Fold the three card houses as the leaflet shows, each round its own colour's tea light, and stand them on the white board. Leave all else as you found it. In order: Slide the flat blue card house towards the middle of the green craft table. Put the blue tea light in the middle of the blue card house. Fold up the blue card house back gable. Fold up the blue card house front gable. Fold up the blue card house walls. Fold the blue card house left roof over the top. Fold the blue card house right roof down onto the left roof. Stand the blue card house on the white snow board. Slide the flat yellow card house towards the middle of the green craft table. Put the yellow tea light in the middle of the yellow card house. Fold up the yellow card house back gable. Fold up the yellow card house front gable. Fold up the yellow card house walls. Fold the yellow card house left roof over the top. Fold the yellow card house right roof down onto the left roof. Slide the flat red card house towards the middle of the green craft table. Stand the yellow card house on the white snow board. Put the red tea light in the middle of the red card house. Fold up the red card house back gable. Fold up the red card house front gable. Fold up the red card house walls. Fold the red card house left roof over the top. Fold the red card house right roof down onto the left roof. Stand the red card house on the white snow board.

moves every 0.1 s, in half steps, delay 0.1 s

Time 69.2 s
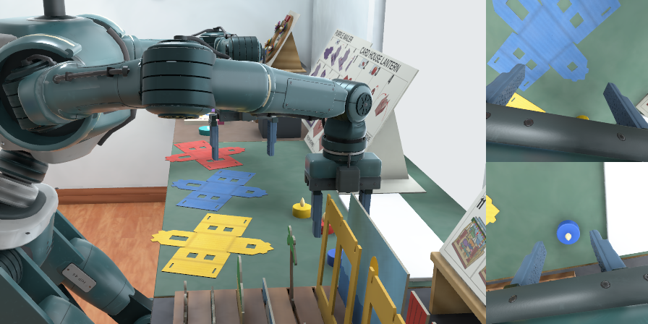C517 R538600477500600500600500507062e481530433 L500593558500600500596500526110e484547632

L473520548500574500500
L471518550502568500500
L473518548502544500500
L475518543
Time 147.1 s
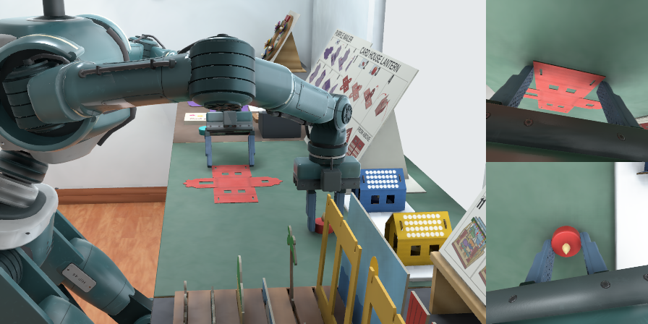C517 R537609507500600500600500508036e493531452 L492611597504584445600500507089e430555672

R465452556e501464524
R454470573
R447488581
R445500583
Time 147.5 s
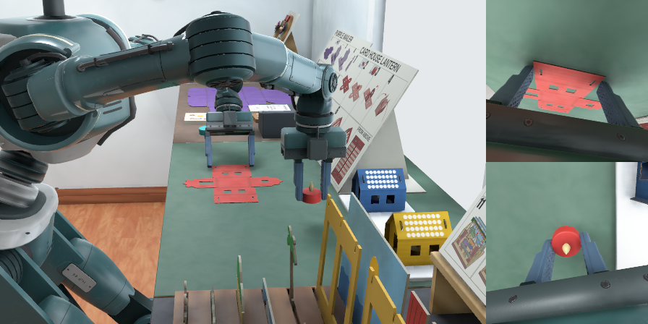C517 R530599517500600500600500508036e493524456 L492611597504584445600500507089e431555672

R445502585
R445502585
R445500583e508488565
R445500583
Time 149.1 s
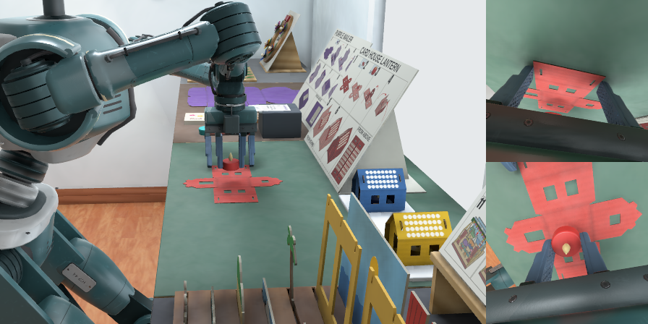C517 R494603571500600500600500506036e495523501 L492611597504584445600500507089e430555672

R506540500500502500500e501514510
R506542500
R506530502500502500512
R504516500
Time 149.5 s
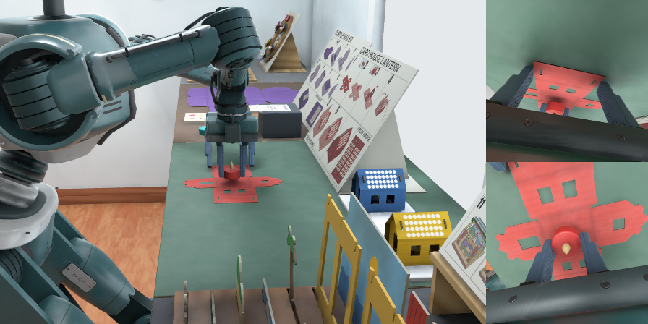C517 R495609571500600500600500506036e495526503 L492611597504584445600500507089e430555672

hold
hold
R502498500500500500518
R502484500
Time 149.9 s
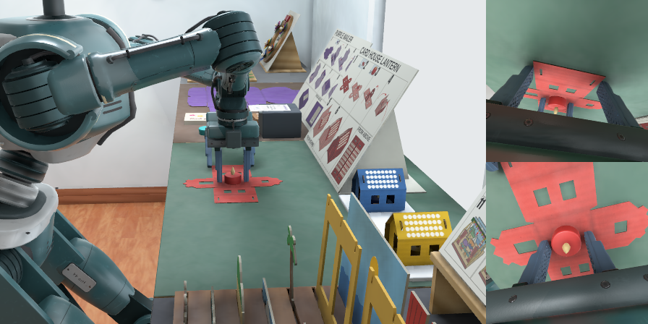C517 R495611571500600500600500505048e495527503 L492611597504584445600500507089e430555672

R504466500500500502500 L498510500
R522448501500500508500 L498502500
R544440503499500512500 L498492500
R568460504499500516500 L500482500
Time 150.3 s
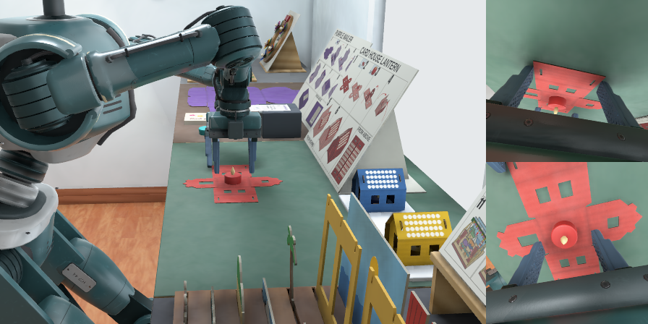C517 R497604571498600500600502505066e495525501 L492611597504584445600500507089e430555672

R584488505499500518500 L500480500
R582516505499500516500 L500488500
R566534504499500512500
R536546502500500506500
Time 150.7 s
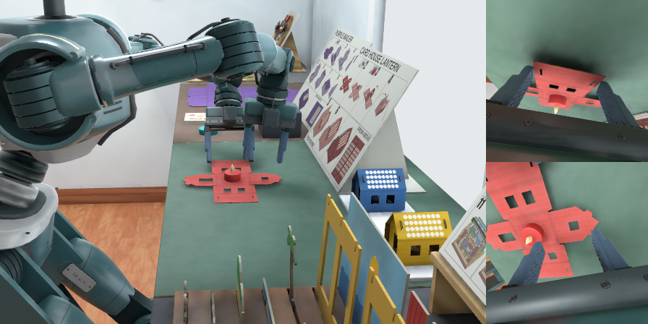C517 R511599572487599500599513505066e496531504 L492608597504584446600500507089e430554672

R510548501500500502500
R496538500
R490522499
R482510499
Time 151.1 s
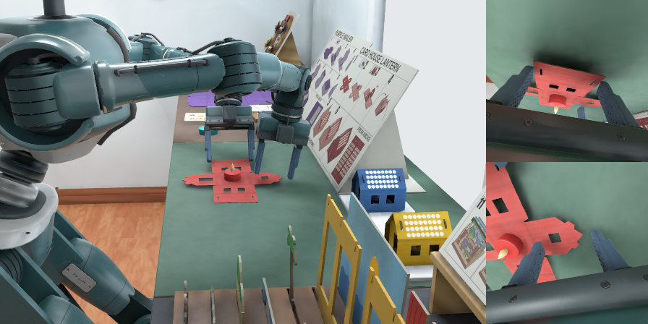C517 R518609572482598499598518505066e496539507 L492608597504584446600500507089e430554672

R480502499
R484490499
R490480499
R490474501
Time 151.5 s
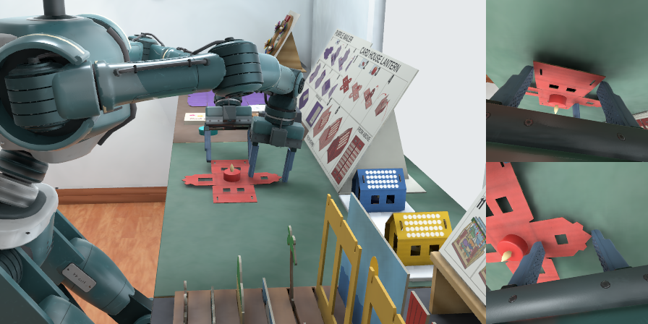C517 R514609572483599499598517505066e496538505 L492608597503584446600500507089e430554672

R488470501
R480464501500500500500
R472462500500500496500
R460466498500500492500
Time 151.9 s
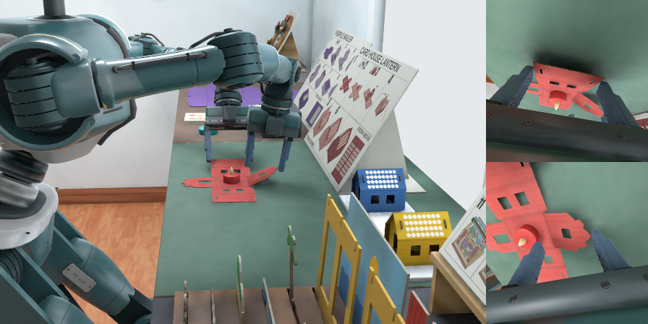C517 R512604572483599499598517505066e496533504 L492608597503584446600500507089e430554672

R452470497501500488500
R448476497501500488500e491452487
R442482497501500488500
R436490496501500486500
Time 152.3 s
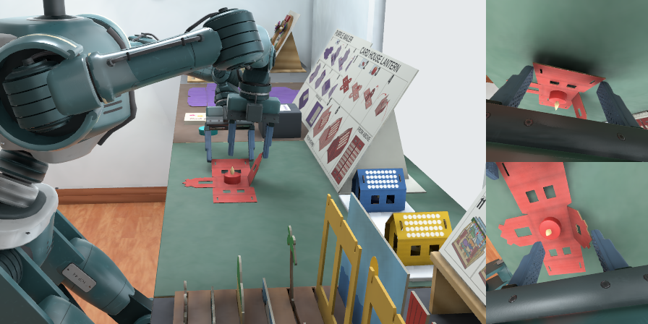C517 R502596572491600500600509505066e495524500 L492608597504584446600500507089e430554672

R434494496501500486500
R436498498501500488500
R438502498501500488500 L500500500
R436502496501500484500 L500492500
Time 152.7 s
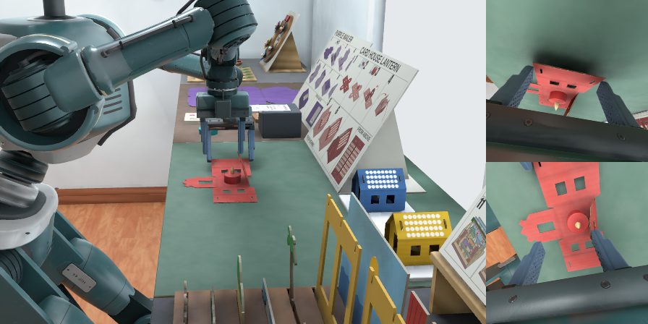C517 R490594571501600500600499505066e492516500 L492608597504584446600500507089e430554672

R434502496501498482500 L500484500
R446514497501498484500 L500486500
R464530498501500488500
R482538499
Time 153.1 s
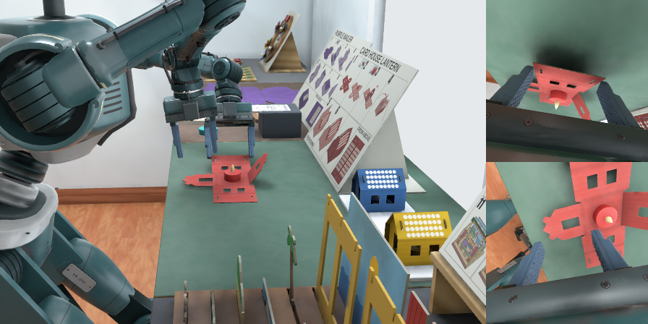C517 R476595570513599501599487505066e487509506 L492606597504584446600500507089e430553672

R492536500500500498500
R496522500
hold
hold
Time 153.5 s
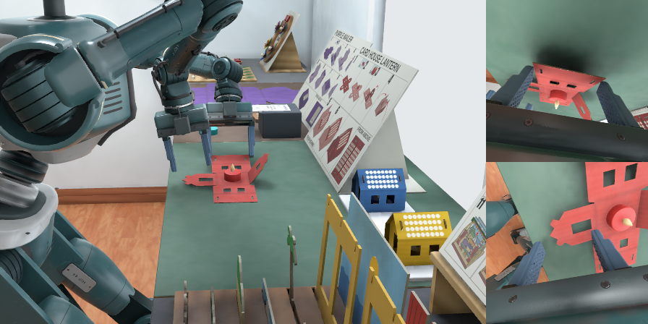C517 R473603570517598501598483505066e487511510 L492606597504584446600500507089e430553672

R500520500
R502540500500502500500
R506538500 L500500500
R508522500
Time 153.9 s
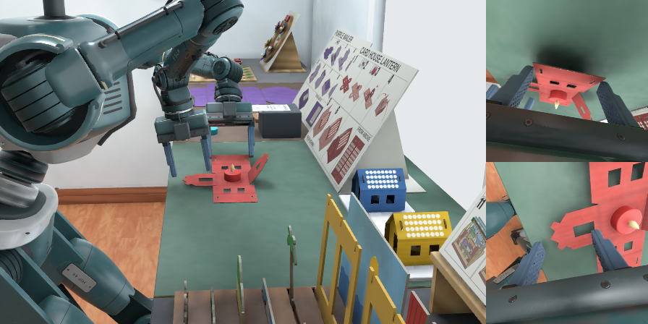C517 R473607570517598501598483505066e487513511 L492606597504584446600500507089e430553672

R516510499
R522500499
R518490501
R510480501
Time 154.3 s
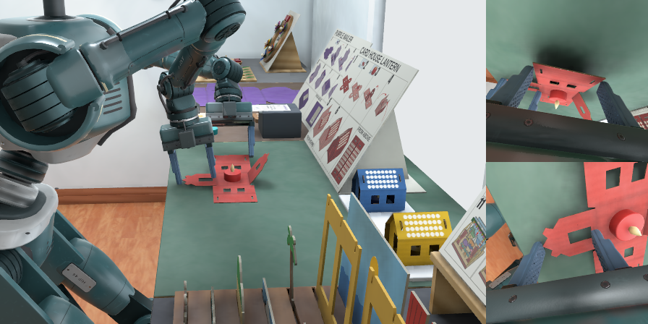C517 R476610570517599501598483504066e488515511 L492606597504584446600500507089e430553672

R514470503
R520466503500500498540 L496502498
R534462502500500498540 L496508498
R546462503500500500540 L496514498e506496498
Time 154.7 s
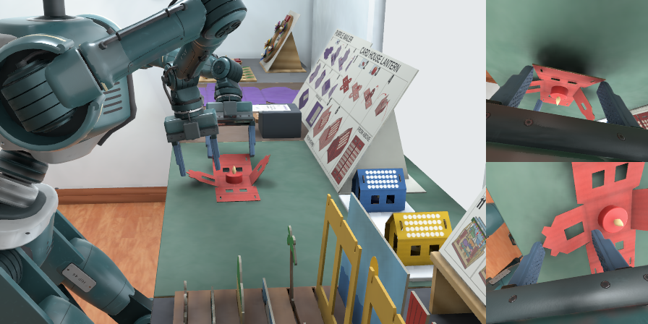C517 R478604570517599501598483505069e488513508 L493606597505584446600499508089e430553672

R558462501500500500532 L498520500
R566468502 L498522500
R570476502 L498522500
R568486504e504504492 L500516500
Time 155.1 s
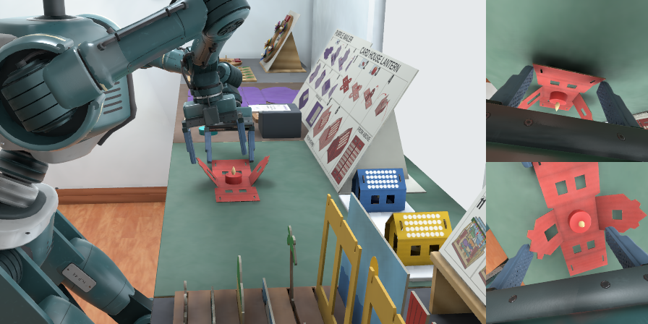C517 R488597570517599501599483505101e490512503 L492609597505584446600500508089e430553672

R566500504 L500510500
R558512503500500502500
R532526498506500508500
R500536492511500513500
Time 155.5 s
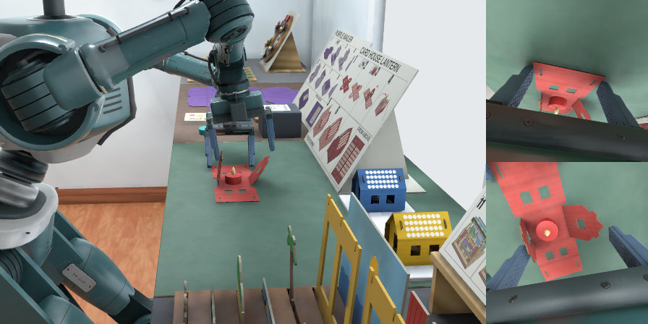C517 R503596571516599501599484505110e492515501 L492611597504584446600500507089e431554672

R477542485519498515500
R463542480525498518468
R465538474527498516500
R467536474525498514500 L500502500502500500500
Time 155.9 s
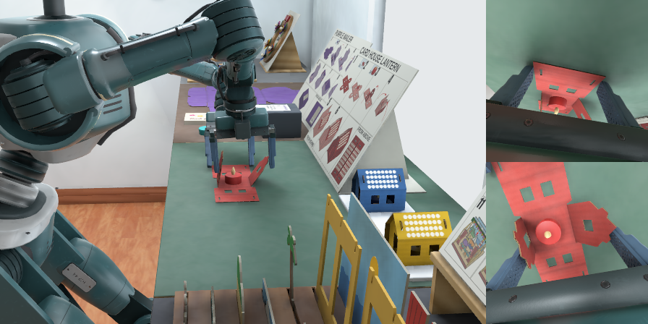C517 R501604568505599514600494504109e496522492 L492611597504584446600500507089e431554672

R481522481520500507500 L500500498516500501500
R489510487514500503479 L500498498530500504500
R496506494 L500496496536500504500
R500504498 L500494498538502502500
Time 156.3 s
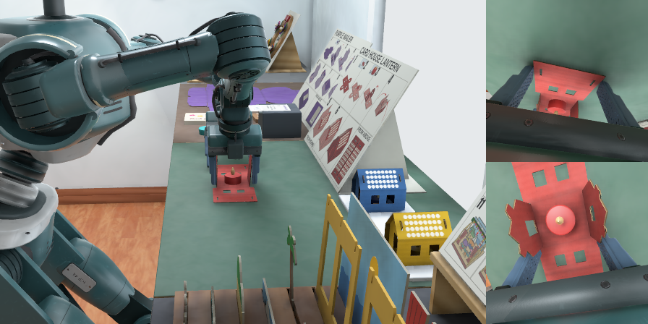C517 R496609564499596529600500505073e498526481 L492611597503589455600500507089e434554671

R500504500 L500494498538502502500
L500494496534500504500
L500496496522500503500
hold
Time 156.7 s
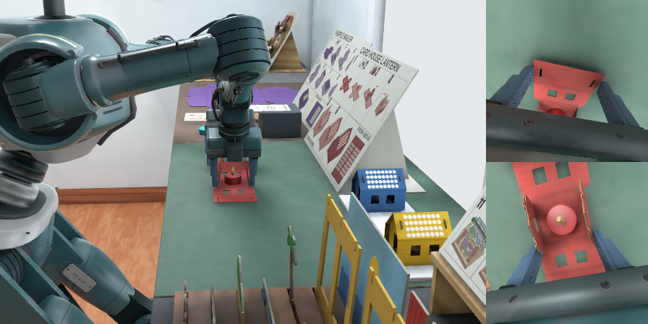C517 R496610564499596529600500504070e498527480 L492610596501598481600500507089e446555667

hold
R500502500500500500504 L500500502500500500513
hold
R500502500 L500500500
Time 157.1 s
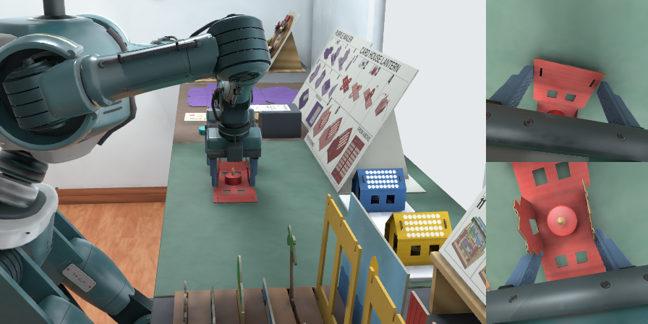C517 R496610564499596529600500504074e498527480 L492610596501599485600500507094e448555666

R500504500 L500500502
R500508500 L499492516508500500500
R500512500 L496484532514500501460
R500516500 L496486542516500501460
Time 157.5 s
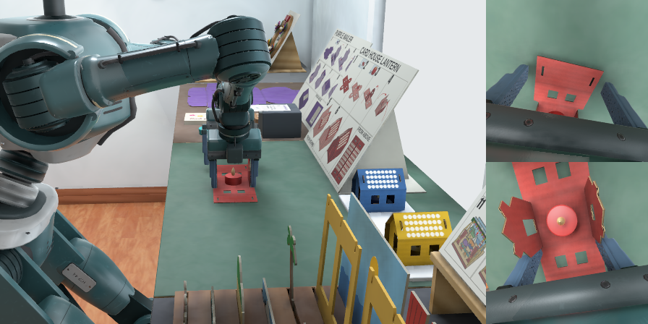C517 R496611564499596529600500504074e498527480 L492609597501599487600500507102e447555666

R500520500 L498494542514500501460
L498504532512500503460
R500520500 L499510520510500503460
L501508510506502500462
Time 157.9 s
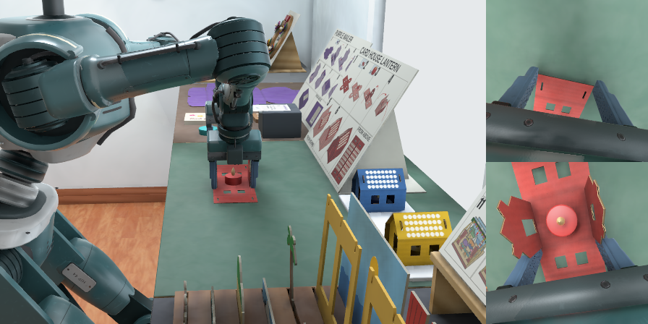C517 R496611564499595530600500504074e498528480 L491607605500600497600500507073e445553667

hold
hold
hold
hold
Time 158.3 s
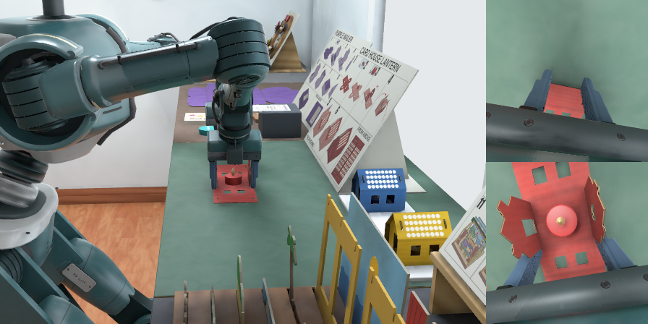C517 R496611564499595530600500504074e498528480 L491608607500600500600500507037e446554667

hold
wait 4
L502516500504500500500
L502528498508500500500
L502528496
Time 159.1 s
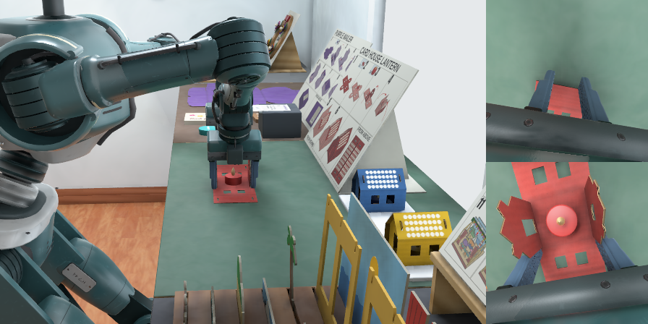C517 R496611564499595530600500504074e498528480 L492609607500600501600499507035e446554667

L502520496
L503510490
L503508482500500502500
L503508476
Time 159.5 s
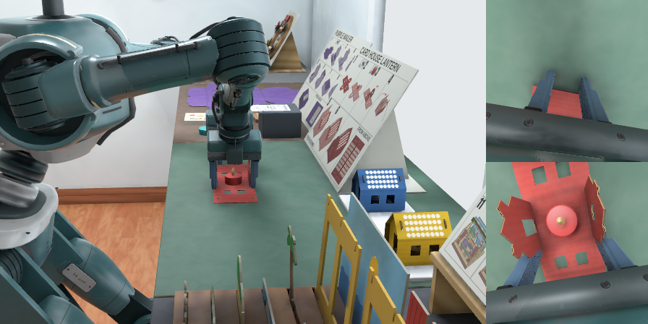C517 R496611564499596530600500504074e498528480 L492613606500600504600499507035e448555665

L501506476
L501502482494502500500
L501496480
L501490478488500499500
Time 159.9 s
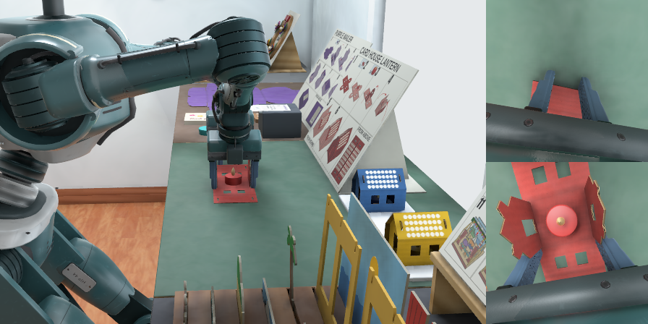C517 R496611564499596529600500505074e498528480 L492613604500600506600500508034e450556664

L503484476484500499500
L504482474482500499500
L504482470480500499500
L502486466478500499500
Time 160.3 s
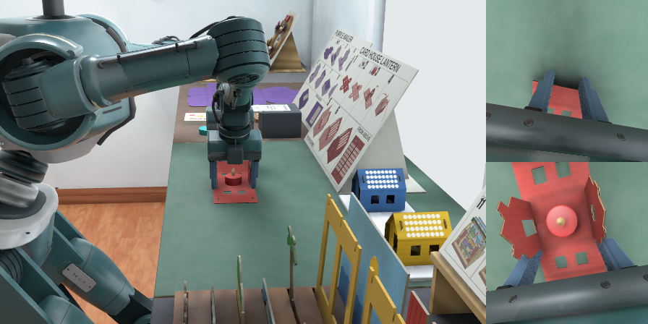C517 R496611563499596529600500505074e498528480 L492609603500600500600500507034e449555665

L502492466474500498500
L503498476468500498500
L503498490462498498500
L502496494460498496500
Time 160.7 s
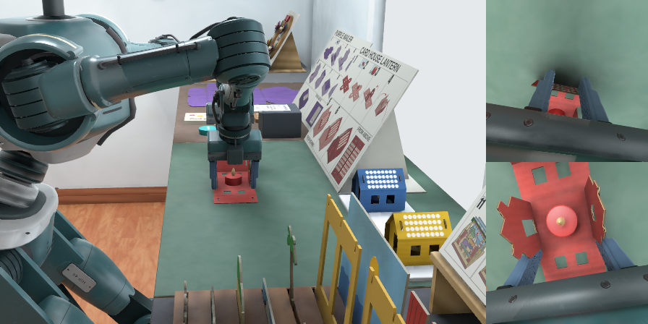C517 R496611563499596529600500505074e498528480 L492607598501598483600500506035e445555667

L502494494458500496500
L502492494460500498500
L502490494460500498500
L503484488464500498500
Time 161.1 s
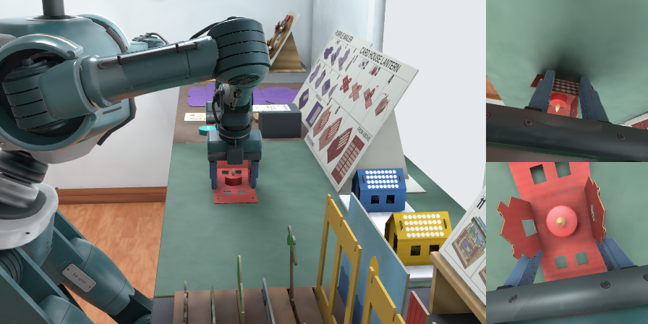C517 R496611563499596529600500505074e498528480 L492605596503591458600500507035e434554671

L503478482468500498500
L504474474478500499500
L504472468488500499500e510494499
L504474460496500500500
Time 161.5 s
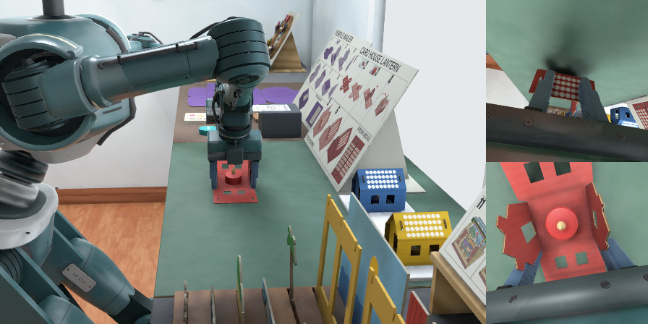C517 R496611563499596529600500505074e498528480 L493601592504577436600500507035e429553672

L505478456
L505486454502500500500
L505494454504500500500
L506502458506500500500
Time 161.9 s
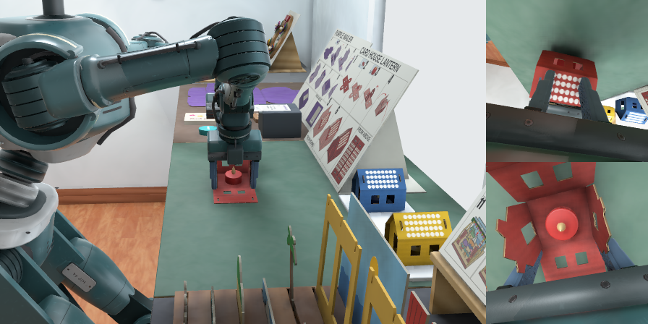C517 R496611563499596529600500505074e498528480 L493596583505576435600500507035e436554670

L504508466508500500500
L503518482
L502526496
L502524506
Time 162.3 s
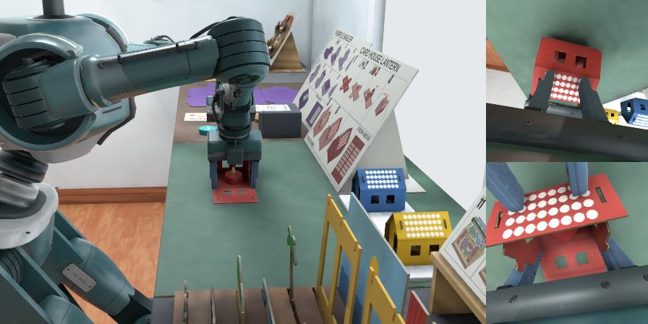C517 R496611563499596529600500505074e498528480 L494597576504579439600500507035e443556668

L499520510
L499518510
L499516512
hold
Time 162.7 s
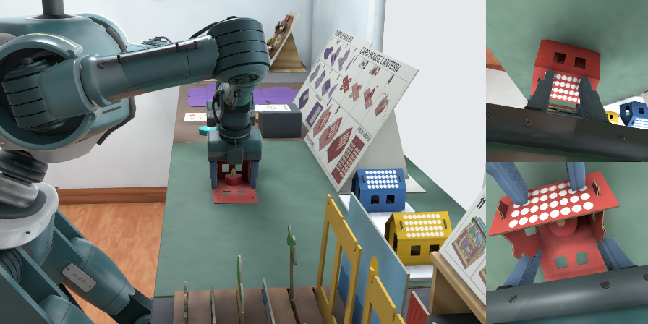C517 R496611563499596529600500505074e498528480 L494599578505578438600499507035e441556668

hold
L502506502
hold
R500518504500500500507
R500506502
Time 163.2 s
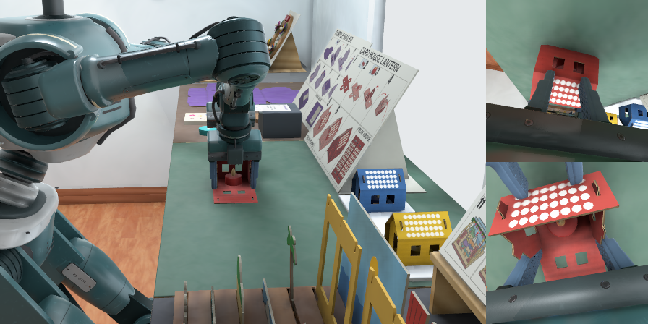C517 R496611563499596529600500505074e498528480 L494600579504578438600500507035e440556669

R498494492
R500482462490500499500
R504474432478500499500
R505480414470500498500
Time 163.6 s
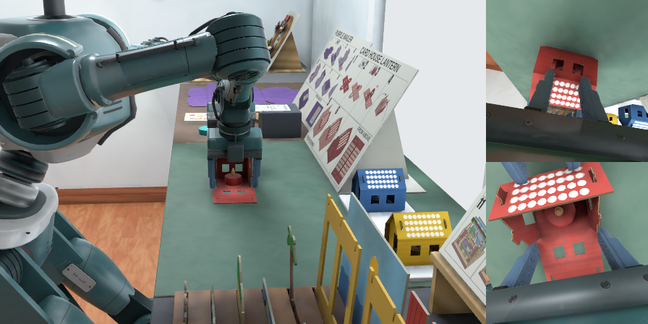C517 R496609558499597524600500505081e498526478 L494601579504579438600500507035e440556669

R506488406468500498460e485462475
R505500408468500498460e487468479
R505510418472500498460e491482487
R503524450482500499467 L500502500
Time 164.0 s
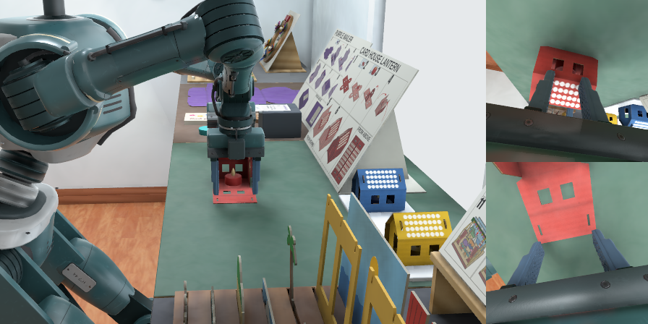C517 R497607539500600502600500505063e495518472 L494601579504579438600500507035e440556669

R501532482
R500528500
R500518504
R499510512
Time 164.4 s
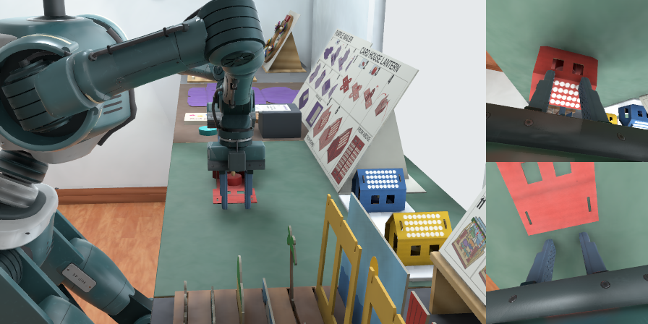C517 R497612535500600496600500505035e495520473 L494601579504579438600500507034e440556669

R499508520
R498508526
R499506524
R499502520504500500500
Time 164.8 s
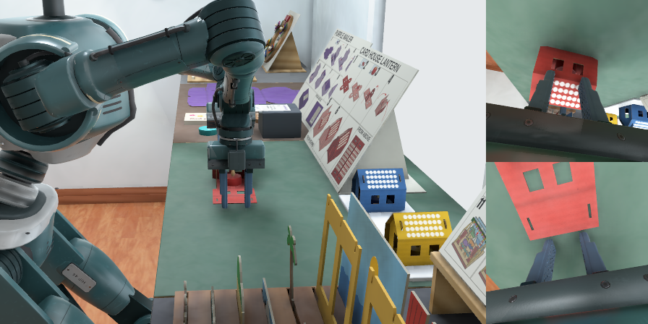C517 R497612536500600495600500504035e496520475 L494601579504579438600500507035e441556668

R499496512508500500500
R499490512518500501500
R499482510526500502500
R499478512534500502500
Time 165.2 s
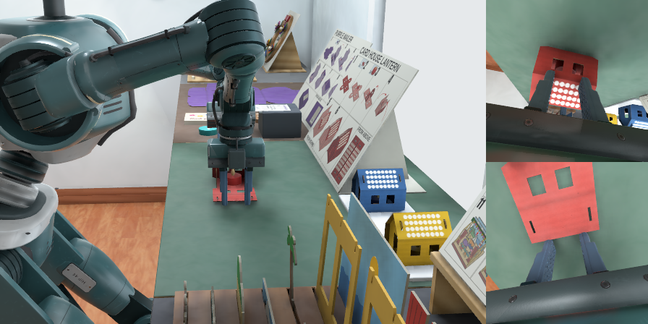C517 R497611538500600503600500504035e496520473 L494600579504579438600500507035e440556669

R499478514538500502500
R499484514542500502500
R499488514542500502500e484526429
R499490512542500502500
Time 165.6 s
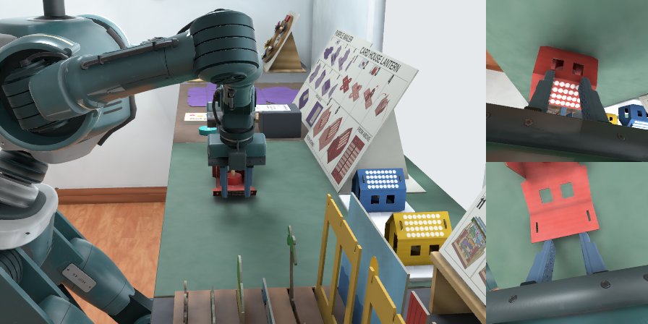C517 R497607541499595530600500504035e493524459 L494601579504579438600500507035e440556669

R499490512540500502500
R499490512540500502500
R499488512538500502500
R499482518528500502500
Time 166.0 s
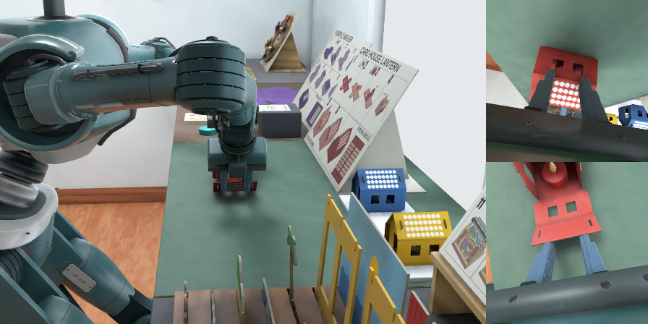C517 R496605543497583556600500504035e489531445 L494601579504579438600500507035e440556669

R498476526518500501500
R498474534
R500474538
R500478542e518476537
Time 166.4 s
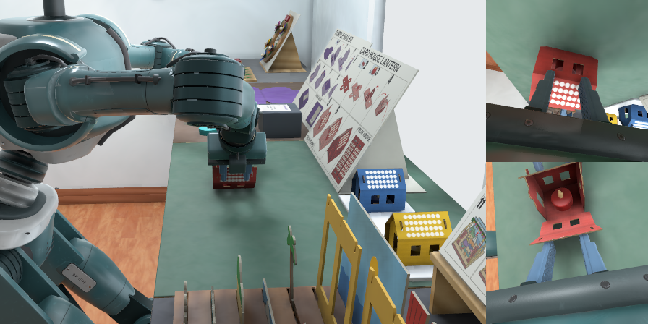C517 R496600549497576565600500505035e489535442 L494601579504579438600500507034e440557669

R497482546
R497490548
R497496548498500500500
R498502542494500500500
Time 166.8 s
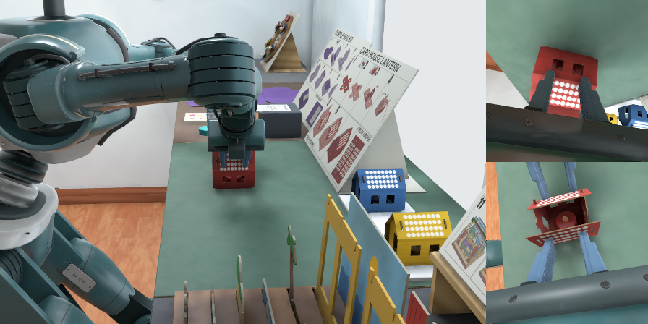C517 R496596559497576565600500505035e493531452 L494601579504579438600500507035e440557669

R498506532492500498500
R499514518 L500504496
R500518506498500500500 L500506494
R500516498 L500508494
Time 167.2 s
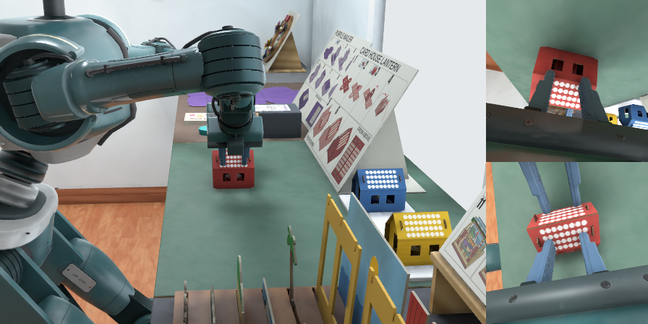C517 R495598565497578562600500505035e496530461 L494601579504579438600500507035e441557669

hold
hold
R501492486 L500486508
R502472474494498498540 L498464526504500500500
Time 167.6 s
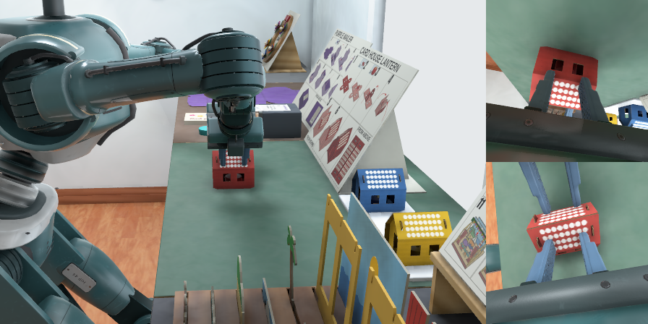C517 R495598564497578562600500505035e496530460 L494601579504579438600500507035e441557668

R501456482491488489540 L497454550518500501500
R496460494483474481540 L494458572534500502540e490466507
R494472500474462472540 L493460590544500505540e494462506
R492480502470452466537 L492456602550500505540
